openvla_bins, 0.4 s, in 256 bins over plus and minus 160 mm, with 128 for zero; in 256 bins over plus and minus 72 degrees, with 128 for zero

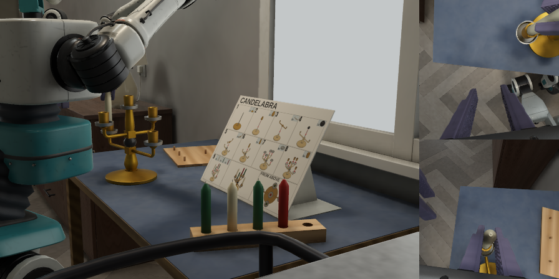R -321 -139 1518, -21 70 68, 92 -8 38, 19. L -468 -113 1519, 0 98 19, 70 13 -70, 44. Base. Camera 401, 0 -98 -19

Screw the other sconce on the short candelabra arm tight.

128 135 130 127 128 128 0 128 128 128 128 128 128 88 128 128 128
